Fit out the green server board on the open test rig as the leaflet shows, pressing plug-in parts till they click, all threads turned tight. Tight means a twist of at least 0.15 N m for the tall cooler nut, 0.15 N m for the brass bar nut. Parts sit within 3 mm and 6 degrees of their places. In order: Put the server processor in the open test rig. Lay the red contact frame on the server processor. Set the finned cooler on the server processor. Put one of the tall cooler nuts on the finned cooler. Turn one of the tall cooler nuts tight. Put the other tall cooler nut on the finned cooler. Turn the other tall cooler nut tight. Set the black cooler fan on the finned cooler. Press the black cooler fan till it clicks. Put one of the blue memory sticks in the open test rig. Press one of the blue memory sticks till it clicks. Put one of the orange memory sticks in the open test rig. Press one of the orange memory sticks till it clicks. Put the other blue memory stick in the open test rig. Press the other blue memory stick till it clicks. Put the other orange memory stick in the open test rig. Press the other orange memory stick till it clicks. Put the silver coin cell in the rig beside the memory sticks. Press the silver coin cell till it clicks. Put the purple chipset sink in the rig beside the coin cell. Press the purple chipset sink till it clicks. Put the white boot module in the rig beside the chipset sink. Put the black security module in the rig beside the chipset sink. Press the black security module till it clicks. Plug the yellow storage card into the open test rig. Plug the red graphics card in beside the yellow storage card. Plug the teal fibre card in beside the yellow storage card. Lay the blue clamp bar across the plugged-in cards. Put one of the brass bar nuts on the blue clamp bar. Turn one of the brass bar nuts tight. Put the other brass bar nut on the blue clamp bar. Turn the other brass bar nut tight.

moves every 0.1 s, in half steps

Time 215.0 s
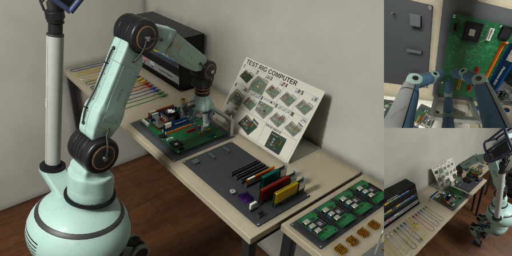C532 R513702579499600501475499597018t500483646i515508647m485509646e461591530

R571500421499528497500
R569500422498528499500
R569500422498526499500
R568500424498526499500
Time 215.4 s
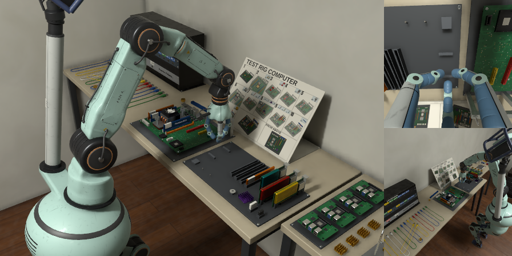C532 R529702562500600500495500600018t500484646i515508647m485508646e465592526

R568500424500528500500
R571502423501528498500
R571500423499526497500
R569500422498526499500
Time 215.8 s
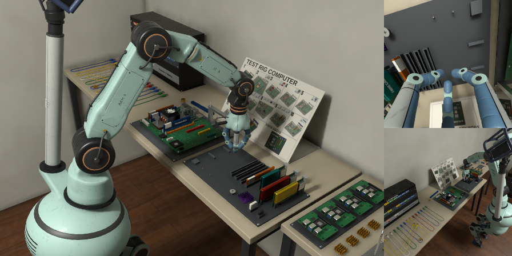C532 R544702545500600501516499599018t500484646i515508647m485508646e472594522

R569500422498528499500
R568500424498526499500
R562500430500524500500
R554502440501522498500
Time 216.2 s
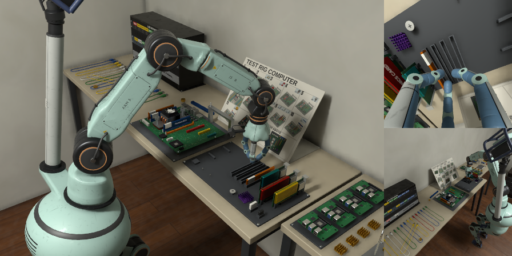C532 R558702530499600501535499594018t500484646i515508647m485508646e481599517

R543510453499516497500
R531518466498510499500
R517524480498506499500
R506524494
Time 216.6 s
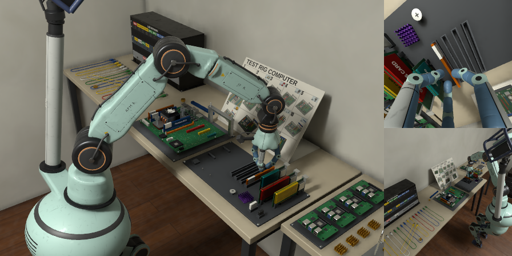C532 R564705523500600500541500591018t500484646i515508647m485508646e487603515

hold
R500504500
hold
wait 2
R500514500
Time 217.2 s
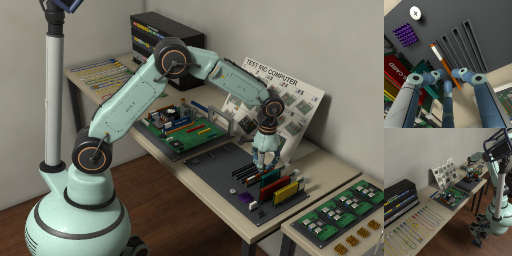C532 R564707523500600500541500591018t500484646i515508647m485508646e488604515

R502526501502500501500
R502528501
R501522498
hold
